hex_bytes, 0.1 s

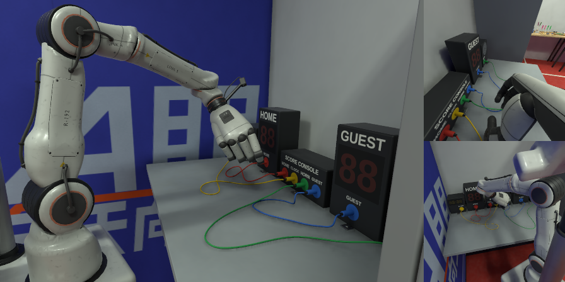R 138 242 817, 47 86 19, 18 12 -98, 23, tips 23 36 156, 24 97 157, 9 62 105, -15 58 90, -31 56 82. Base. Camera 363, 0 22 98, 100 0 0

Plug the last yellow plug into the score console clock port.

7E38097C4800800800BD58037F880D8008008008008008008008008007F77FF811800800800
